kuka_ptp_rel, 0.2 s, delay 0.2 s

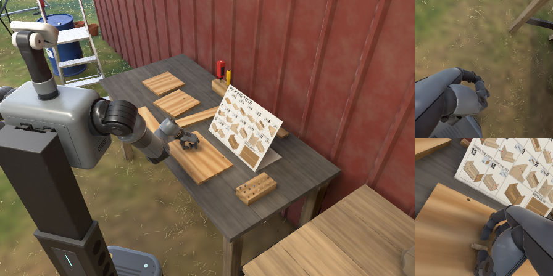R joints 22 14 -33 52 -15 -67 102, 587 -283 802, 0 -1 -100, 48 -88 1, 7, tips 18 29 108, 25 62 109, 6 44 74, -13 40 67. L joints -13 71 -41 116 41 -30 134, 387 273 881, 24 -81 -54, -22 -59 78, 0, tips 35 -78 94, 29 -109 121, 6 -41 65, -13 -37 60. Torso joints 838. Base. Camera -696 -720 2048, 73 19 -66, 24 -97 -1

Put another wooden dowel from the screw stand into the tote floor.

R: PTP_REL {A1 -0.73, A2 0.67, A3 1.03, A4 4.03, A5 0.17, A6 -2.79, A7 -1.77}
R: GRIP(7.4)
L: PTP_REL {A1 0.15, A2 0.05, A3 -0.06, A4 -0.08, A5 0.25, A6 0.01, A7 -0.12}
